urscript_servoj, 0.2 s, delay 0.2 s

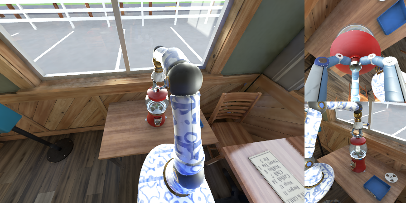R joints -10 26 -9 82 4 73 160, 557 37 397, 0 0 -100, -93 -36 0, 26, tips 0 -20 133, 18 10 133, -19 11 134. Torso joints 581. Base. Head -7 49. Camera 18 142 883, 66 -8 -75, -12 -99 0
servoj([-0.1792, 0.4502, -0.1514, 1.4236, 0.0726, 1.2726, 2.7929])
rq_move(209)
set_thumb([0.000, -0.020, 0.133])
set_index([0.018, 0.010, 0.133])
set_middle([-0.019, 0.011, 0.134])
set_torso([0.581])
set_base([0.000, 0.000, 0.0000])
set_head([-0.1215, 0.8486])

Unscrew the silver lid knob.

servoj([-0.1534, 0.4478, -0.1157, 1.4241, 0.0569, 1.2737, 2.6006])
rq_move(238)
set_thumb([0.000, -0.014, 0.127])
set_index([0.007, 0.004, 0.125])
set_middle([-0.007, 0.004, 0.124])
